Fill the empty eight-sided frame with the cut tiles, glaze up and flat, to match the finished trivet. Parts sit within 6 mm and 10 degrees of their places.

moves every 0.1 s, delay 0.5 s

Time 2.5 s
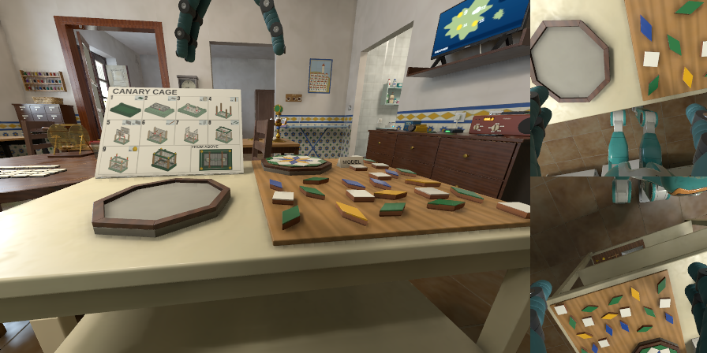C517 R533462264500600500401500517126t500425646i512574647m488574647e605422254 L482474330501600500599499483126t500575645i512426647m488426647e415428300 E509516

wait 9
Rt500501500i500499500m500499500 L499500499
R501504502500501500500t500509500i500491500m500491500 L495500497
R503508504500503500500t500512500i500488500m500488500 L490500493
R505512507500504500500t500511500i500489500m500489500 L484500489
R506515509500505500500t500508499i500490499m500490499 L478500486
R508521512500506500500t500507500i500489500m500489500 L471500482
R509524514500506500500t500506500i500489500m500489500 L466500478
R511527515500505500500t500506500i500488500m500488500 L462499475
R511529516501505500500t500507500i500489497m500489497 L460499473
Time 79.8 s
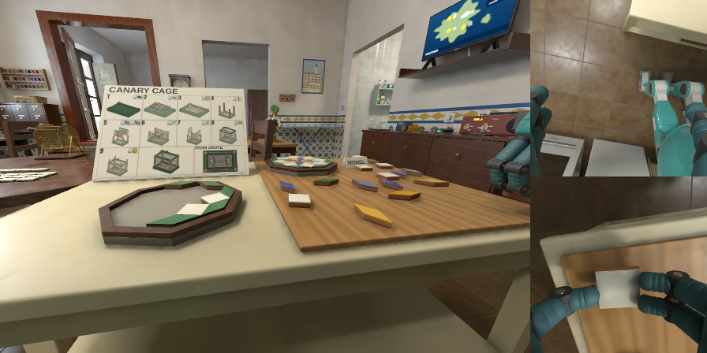C515 R604527323500600500400500493032t500475630i512524631m488524631e629440259 L398470244501600500595499532126t500575645i512426647m488426647e368445185 E481516

R446500508500501500500
R446500508500501500500
R446499508500501500500
R447499508500502501500e471509542
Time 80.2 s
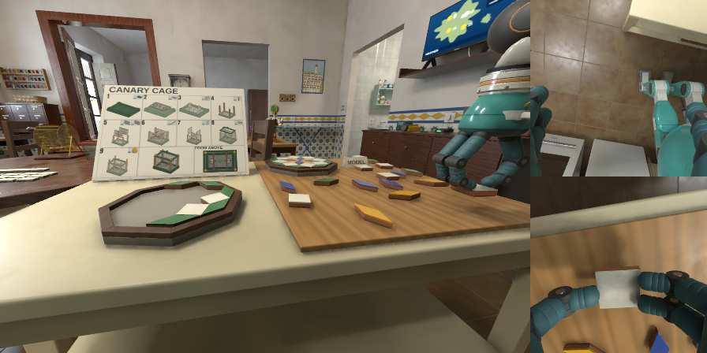C515 R582526326500600500400500495032t500475630i512524631m488524631e626443272 L398470244501600500595499532126t500575645i512426647m488426647e368445185 E481516

R447500507
R446499508500501500500
R446500508500501500500
R445500508500501501500
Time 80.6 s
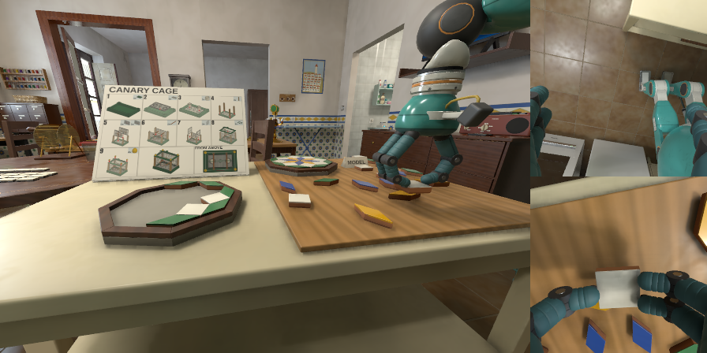C515 R558526330500600500400501497032t500475630i512524631m488524631e618448290 L398470244501600500595499532126t500575645i512426647m488426647e368445185 E481516

R446500508500501501500
R446499508500502500500e454505527
R446500507e452503523
R446500507500501500500t500506497i500495498m500495498
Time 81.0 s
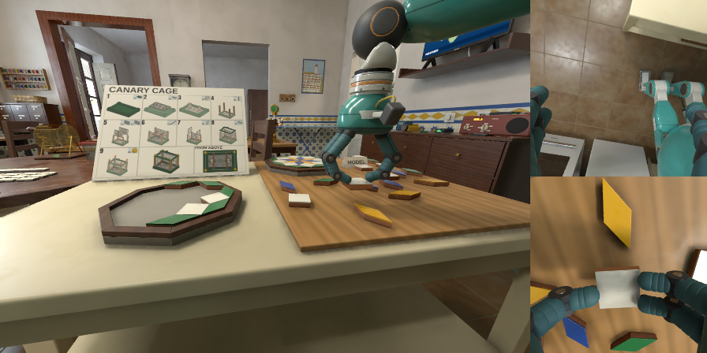C516 R539528339500600500400500499032t500475630i512524631m488524631e607454312 L402472250501600500595499532126t500575645i512426647m488426647e372447190 E481516

R447500508
R447500508500501501500
R449500508
R452500507501502501500e453502504
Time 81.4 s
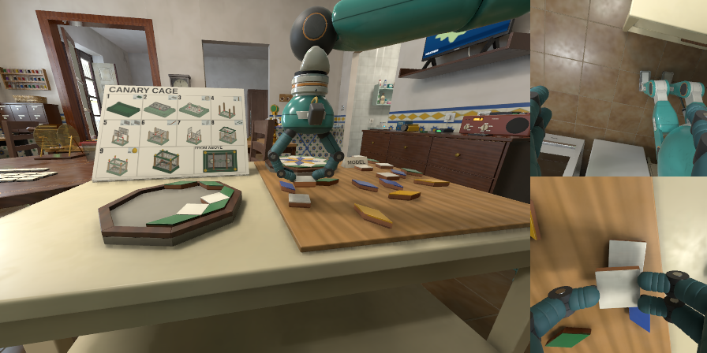C515 R511526337500600500400500501032t500475630i512524631m488524631e583455320 L398470244501600500595499532126t500575645i512426647m488426647e368445184 E481516

R458502506
R466504505500501500500
R477506503500501500500
R484505502
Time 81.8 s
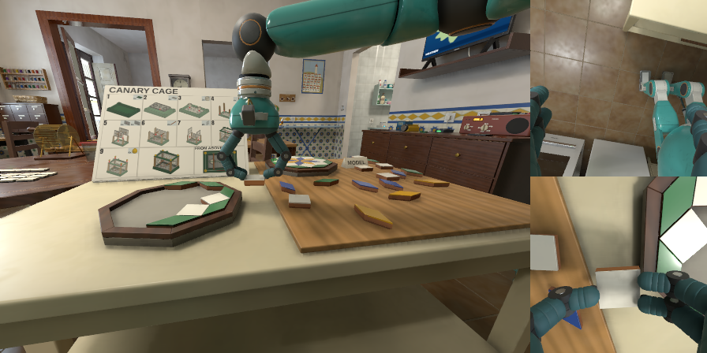C515 R488527341500600499400500502032t500475630i512524631m488524631e561459325 L398471244501600500595499532126t500575645i512426647m488426647e368445184 E481516

R492504502
hold
hold
hold
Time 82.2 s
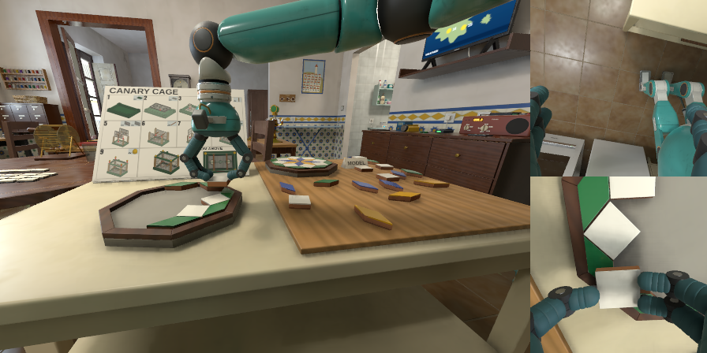C515 R473528343500600499400500505032t500475630i512524631m488524631e545461325 L398471244501600500595499532126t500575645i512426647m488426647e368445184 E481516

hold
R500502499
R500504498
R500506498
R500507500
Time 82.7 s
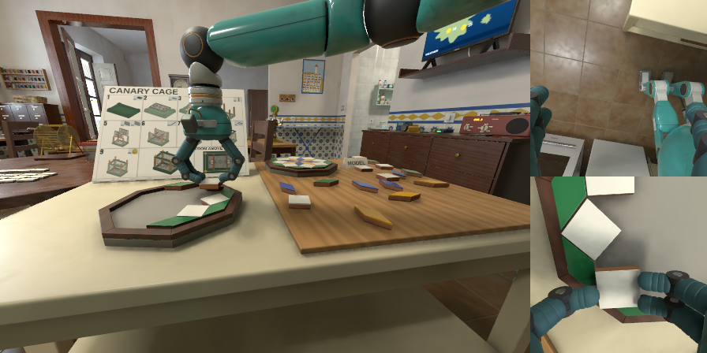C515 R471529343500600500400500505032t500475630i512524631m488524631e543462325 L398471244501600500595499532126t500575645i512426647m488426647e368445184 E481516

R501507501
R501505501
hold
hold
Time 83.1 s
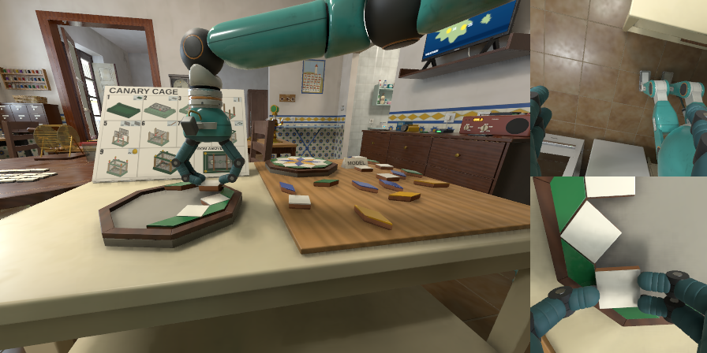C515 R471531343500600500400500505032t500475630i512524631m488524631e543462325 L398471244501600500595499532126t500575645i512426647m488426647e368445184 E481516

R500500500
hold
Rt500505498i500497499m500496499
Rt500502500i500499500m500499500
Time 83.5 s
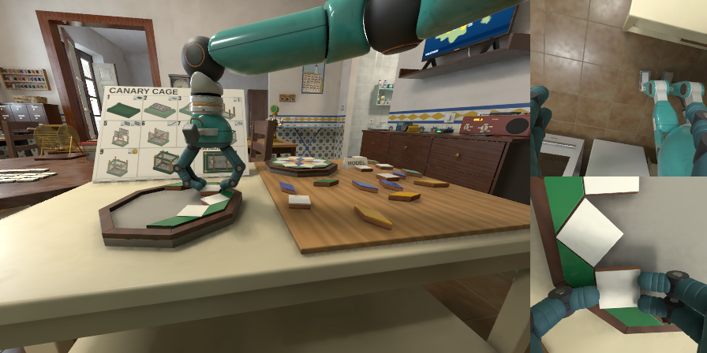C515 R472533343500600500400500505032t500475630i512524631m488524631e543464325 L398471244501600500595499532126t500575645i512426647m488426647e368445184 E481516

Rt500499500i500501500m500501500
Rt500497500i500502500m500502500
Ri500503500m500503500
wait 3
R500499500
R501493500
